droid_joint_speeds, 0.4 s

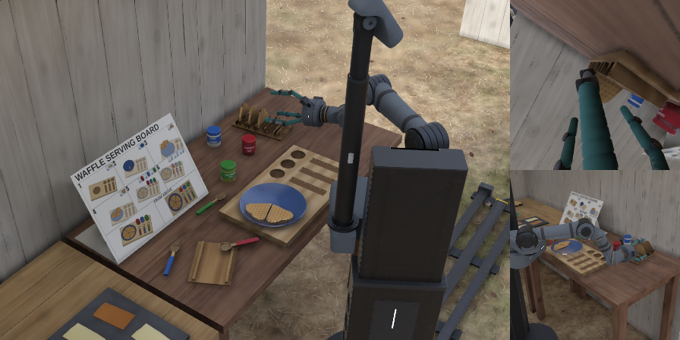R joints 31 -59 78 73 114 69 -73, 685 395 83, 37 91 -17, -30 -5 -95, 106. Torso joints 738. Base. Camera -1511 322 1468, 79 5 -61, 7 -100 0

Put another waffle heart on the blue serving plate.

[-0.26, 0.20, 0.16, -0.26, 0.05, -0.11, 0.09, 0.17, 0.000, 0.000, 0.000, 0.000]
